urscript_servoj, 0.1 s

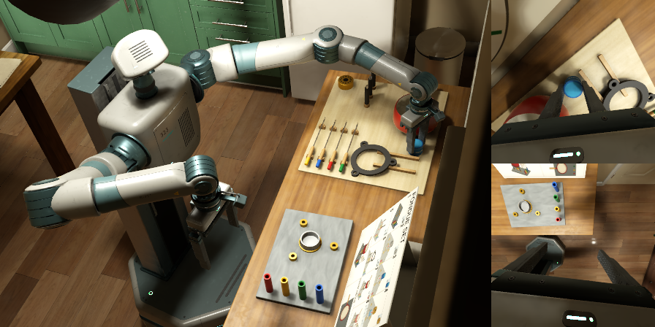R joints -24 133 42 105 130 -88 39, 501 -344 340, 0 0 -100, 0 -100 0, 128. L joints 95 38 -104 53 -80 83 -8, 763 424 43, 0 0 -100, -38 -93 0, 45. Torso joints 622. Base. Camera 1125 -1001 1588, -41 54 -74, 87 48 -13
servoj([-0.4232, 2.3244, 0.7318, 1.8336, 2.2626, -1.5411, 0.6825]) # right
rq_move(0) # right
servoj([1.6522, 0.6593, -1.8155, 0.9302, -1.3998, 1.4536, -0.1338]) # left
rq_move(165) # left
set_torso([0.622])
set_base([0.000, 0.000, 0.0000])

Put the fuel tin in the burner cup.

servoj([1.6693, 0.6605, -1.8140, 0.9351, -1.3968, 1.4714, -0.1216]) # left
rq_move(184) # left
set_base([0.000, 0.000, -0.0006])
